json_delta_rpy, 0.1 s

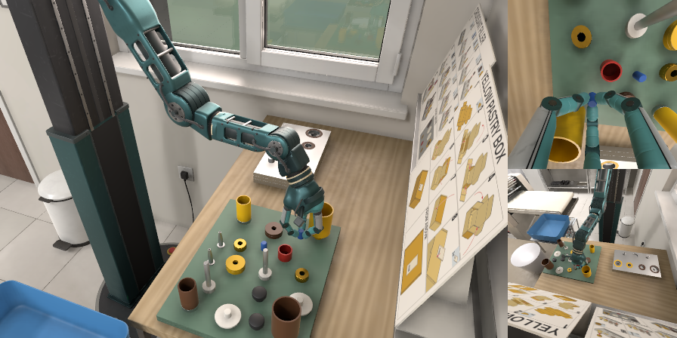R 594 -53 80, 1 0 -100, -96 29 -1, 10, tips 0 -14 152, 12 7 152, -12 7 152. Base. Camera 793 -720 810, -35 71 -61, 90 44 -1

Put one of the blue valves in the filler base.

{"arm": {"position": {"x": -4.0, "y": 8.0, "z": 19.3}, "grip": 0.00, "index": {"index_x": 0.8, "index_y": 0.1, "index_z": 1.2}}}
